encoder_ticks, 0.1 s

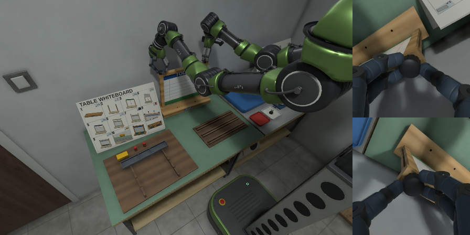R joints -20 56 55 -33 -98 -114, 740 -30 312, -5 8 -100, -59 80 10, 18, tips 0 -17 145, 12 17 146, -12 19 147. L joints 2 53 61 -24 -88 -138, 768 281 312, -6 -7 -100, 66 75 -10, 18, tips 0 18 144, 12 -17 146, -12 -17 146. Torso joints 679. Base. Camera -37 666 874, 58 -36 -73, -52 -86 1
1819,2682,2669,1669,938,750,18,0,-17,145,12,17,146,-12,19,147,2071,2648,2737,1770,1046,479,18,0,18,144,12,-17,146,-12,-17,146,679,0,0,2048

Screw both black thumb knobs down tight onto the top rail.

1818,2745,2542,1640,831,1008,4,0,-11,143,12,13,145,-12,13,145,2087,2622,2788,1907,1109,226,3,0,13,142,12,-13,145,-12,-13,145,679,0,0,2048
